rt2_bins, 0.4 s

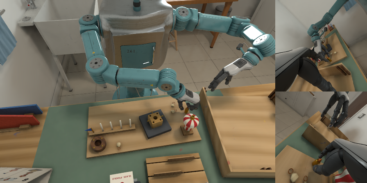R 554 164 48, 1 5 -100, 26 96 6, 15, tips 15 25 124, 16 67 125, 6 43 74. L 509 313 133, 8 -25 -97, -33 91 -26, 96, tips 15 12 123, 21 -106 124, 4 -106 125. Base. Camera 942 -124 668, -64 10 -76, 16 99 -1

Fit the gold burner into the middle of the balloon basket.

0 128 128 128 128 128 128 231 128 129 129 127 128 129 128 128 128 128 128 128 128 128 128 0 128 128 128 128 128 128 128 128 128 128 128 128
